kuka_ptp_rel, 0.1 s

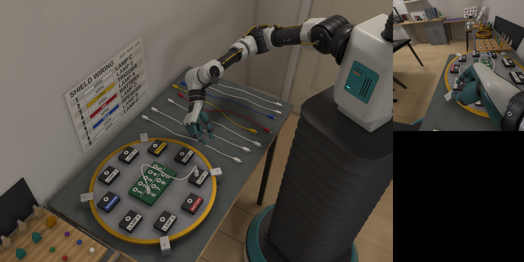R joints -7 61 110 100 -52 4, 406 -291 172, -14 67 -73, 97 24 4, 13, tips 15 27 125, 15 66 125, 7 44 74, -10 40 66, -21 40 59. Torso joints 433. Base. Camera 940 421 1142, -39 -57 -72, -82 57 0

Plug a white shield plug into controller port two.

PTP_REL {A1 -1.38, A2 0.27, A3 -0.08, A4 0.46, A5 0.23, A6 -1.75}
GRIP(12.8)
